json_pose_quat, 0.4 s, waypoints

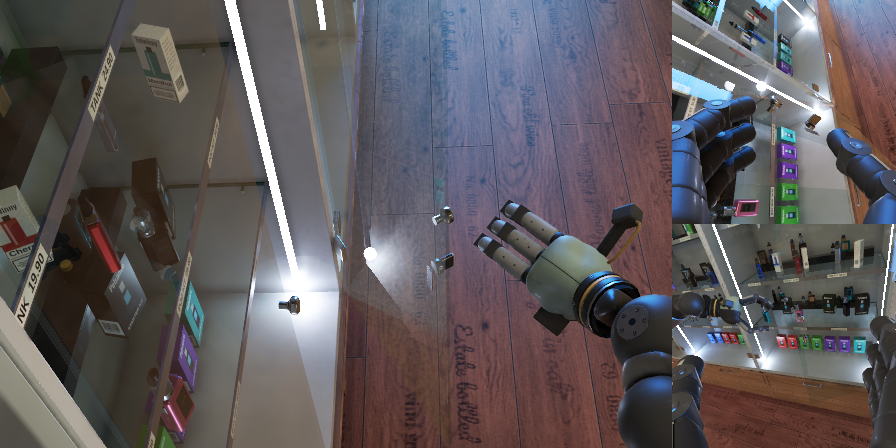R 415 -224 1205, 45 88 -15, 87 -47 -14, 126, tips 0 -75 145, 23 74 147, 0 74 147, -23 74 147. L 533 184 1056, 84 -35 -42, -53 -36 -77, 57, tips 0 44 145, 23 -30 147, 0 -30 147, -23 -30 147. Camera 214 711 1820, 50 -42 -76, -73 -67 -11
{"right": {"position": [0.415, -0.224, 1.205], "rotation": [0.378, -0.673, -0.349, -0.531], "gripper": 0.126, "thumb": [0.000, -0.075, 0.145], "index": [0.023, 0.074, 0.147], "middle": [0.000, 0.074, 0.147], "ring": [-0.023, 0.074, 0.147]}, "left": {"position": [0.533, 0.184, 1.056], "rotation": [0.163, -0.645, 0.541, -0.515], "gripper": 0.057, "thumb": [0.000, 0.044, 0.145], "index": [0.023, -0.030, 0.147], "middle": [0.000, -0.030, 0.147], "ring": [-0.023, -0.030, 0.147]}}

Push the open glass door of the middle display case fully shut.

{"right": {"position": [0.416, -0.224, 1.205], "rotation": [0.379, -0.673, -0.349, -0.531]}, "left": {"position": [0.577, 0.107, 1.014], "rotation": [0.280, -0.534, 0.724, -0.335], "gripper": 0.031, "thumb": [0.000, 0.027, 0.145], "index": [0.023, -0.019, 0.147], "middle": [0.000, -0.019, 0.147], "ring": [-0.023, -0.019, 0.147]}}
